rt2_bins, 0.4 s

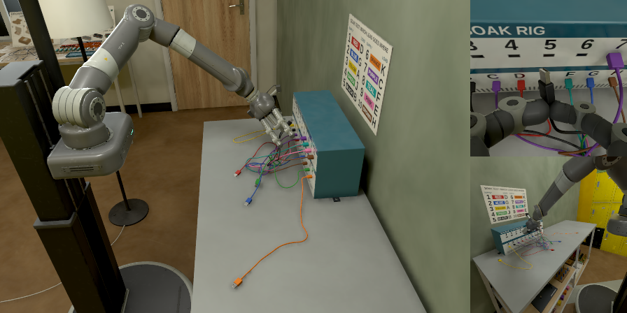R 720 275 158, 68 -11 -73, -11 -99 5, 0, tips 0 -11 159, 30 117 164, 0 9 162, -30 116 164. Base. Camera 509 -1015 893, 0 83 -55, 100 -4 -5

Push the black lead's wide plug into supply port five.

0 129 128 126 123 124 128 255 128 128 128 128 128 128 128 128 128 128 124 131 128 128 128
